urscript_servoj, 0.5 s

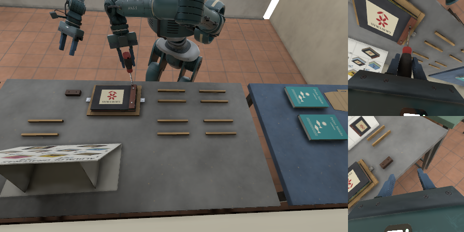R joints 80 91 -82 132 56 -56 -129, 452 -358 998, 70 0 -71, 1 -100 0, 60. L joints 123 1 -105 99 102 -97 139, 405 5 1062, 32 38 -86, -76 65 1, 33. Torso joints 379. Base. Camera 814 436 1583, -48 -21 -85, -51 86 7
servoj([1.3990, 1.5881, -1.4321, 2.2976, 0.9701, -0.9816, -2.2508]) # right
rq_move(116) # right
servoj([2.1433, 0.0182, -1.8289, 1.7234, 1.7821, -1.6859, 2.4339]) # left
rq_move(179) # left
set_torso([0.379])
set_base([0.000, 0.000, 0.0000])

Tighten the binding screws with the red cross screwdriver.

servoj([2.1378, 0.0211, -1.8332, 1.7260, 1.7736, -1.6812, 2.4296]) # left
rq_move(254) # left
set_base([0.000, 0.000, 0.0001])
